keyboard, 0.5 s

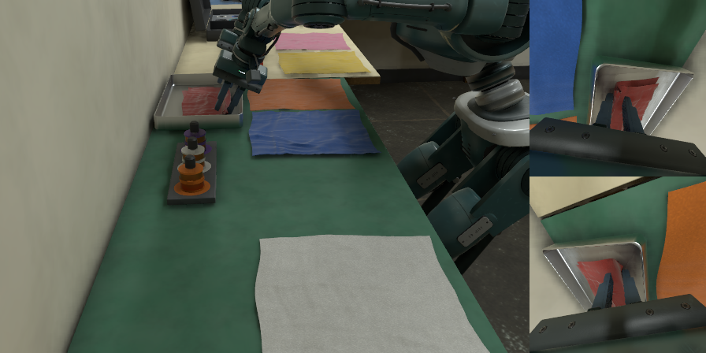R -108 418 1398, -41 89 -19, 91 42 4, 18. L -98 418 1194, -42 90 15, -91 -42 -4, 18. Base. Camera 449, -1 45 89, 100 1 0

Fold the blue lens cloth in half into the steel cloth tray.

R> d2 r8 L> d2 r9
